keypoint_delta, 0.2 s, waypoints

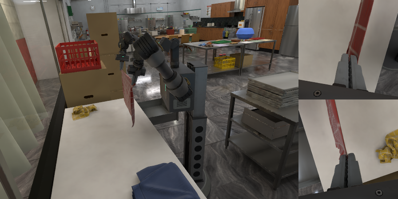R -270 398 1625, -16 94 -29, -92 -25 -31, 2. L -129 396 1205, -31 94 14, 91 26 31, 3. Base. Camera 1604, -2 40 92, 100 5 0

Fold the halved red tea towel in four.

R500500499493499502501501505 L500500501497500492505502495
